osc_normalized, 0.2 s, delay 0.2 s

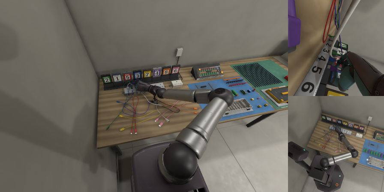R 673 44 69, 94 7 -33, -3 99 11, 3, tips 16 33 107, 18 58 109, 7 45 62, -10 44 55, -22 42 50. Base. Camera 16 138 764, 60 -12 -79, -19 -98 0

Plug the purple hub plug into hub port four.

[0.000, 0.000, 0.000, 0.004, 0.000, 0.009, 1.00, 0.000, 0.000, 0.000, 0.000, 0.000, 0.000, 0.000, 0.000, 0.000, 0.000, 0.000, 0.000, 0.000, 0.000, 0.000, 0.000, 0.000, 0.000]
